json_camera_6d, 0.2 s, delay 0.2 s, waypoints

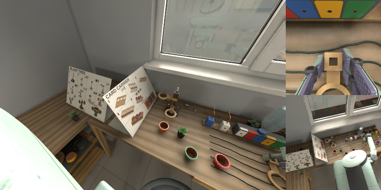R 634 317 479, 11 60 79, 90 28 -34, 33. Base. Camera 574, 0 -77 -64
{"arm": {"position": [0.634, 0.317, 0.479], "rotation": [0.421, -0.752, 0.508, 0.900, 0.277, -0.337], "gripper": 0.033}, "base": [0.000, 0.000, 0.000]}

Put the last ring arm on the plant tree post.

{"arm": {"position": [0.633, 0.310, 0.473], "rotation": [0.417, -0.753, 0.509, 0.902, 0.276, -0.331], "gripper": 0.024}, "base": [0.000, 0.000, 0.000]}
